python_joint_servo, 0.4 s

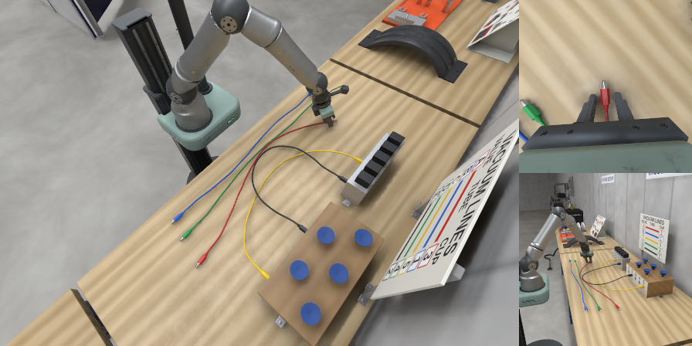R joints -25 34 14 107 -5 18 -12, 497 356 15, 23 29 -93, 78 -62 0, 34. Torso joints 482. Base. Camera 793 -344 822, -37 34 -86, 74 67 -6
arm.servo_j([-0.435, 0.601, 0.240, 1.869, -0.094, 0.318, -0.208])
arm.gripper.move(0.034)
torso.move(0.482)
base.move(0.000, 0.000, 0.000)

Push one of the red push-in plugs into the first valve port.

arm.gripper.move(0.000)
